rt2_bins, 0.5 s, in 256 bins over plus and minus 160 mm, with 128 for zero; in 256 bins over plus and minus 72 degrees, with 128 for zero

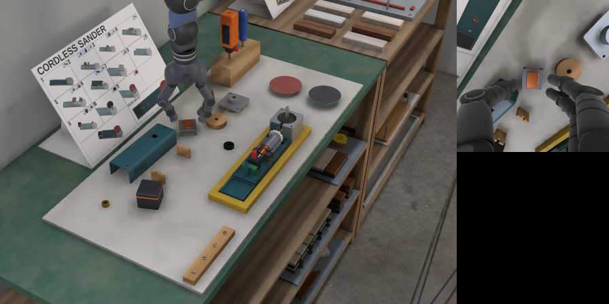R 843 -285 68, 0 0 -100, -95 -31 0, 54, tips 0 -39 177, 15 37 178, -15 37 178. Base. Camera 438 1167 1158, 15 -76 -63, -98 -19 0

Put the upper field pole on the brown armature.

0 129 128 115 128 128 128 165 128 128 128 128 128 128 128 128 128 128 128 128
